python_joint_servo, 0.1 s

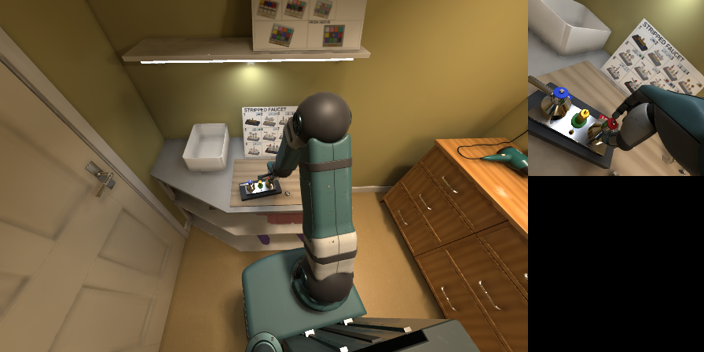R joints 1 31 128 -16 7, 547 10 109, 1 7 -100, 99 -11 0, 17, tips 15 24 124, 15 70 125, 7 43 74. Torso joints 655. Base. Head -12 52. Camera 14 157 821, 61 -13 -78, -21 -98 0
arm.servo_j([0.017, 0.535, 2.233, -0.280, 0.119])
arm.gripper.move(0.017)
arm.move_thumb(0.015, 0.024, 0.124)
arm.move_index(0.015, 0.070, 0.125)
arm.move_middle(0.007, 0.043, 0.074)
torso.move(0.655)
base.move(0.000, 0.000, 0.000)
head.move(-0.211, 0.900)

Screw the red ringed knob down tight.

arm.servo_j([-0.011, 0.533, 2.225, -0.279, -0.233])
arm.move_thumb(0.014, 0.024, 0.124)
arm.move_index(0.015, 0.069, 0.125)
